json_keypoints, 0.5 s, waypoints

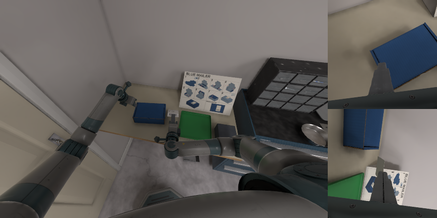R 580 -176 149, 92 -29 -25, 24 -7 97, 0. L 753 71 131, 36 -27 -89, -59 -81 1, 0. Base. Head -12 50. Camera 131 -17 794, 63 -13 -77, -21 -98 0
{"right": {"points": [469.0, -141.0, 178.9, 577.2, -175.5, 139.0, 582.1, -176.9, 158.5]}, "left": {"points": [709.5, 103.8, 237.9, 747.2, 63.0, 131.1, 759.0, 79.1, 131.0]}, "base": [0.0, 0.0, 0.000], "head": [-0.209, 0.873]}

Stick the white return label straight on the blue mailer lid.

{"right": {"points": [563.7, -18.5, 166.4, 672.3, -51.5, 126.1, 677.2, -52.8, 145.5]}, "left": {"points": [709.5, 103.8, 237.7, 747.1, 62.8, 130.9, 758.9, 78.9, 130.7]}, "base": [0.4, 0.4, 0.000]}
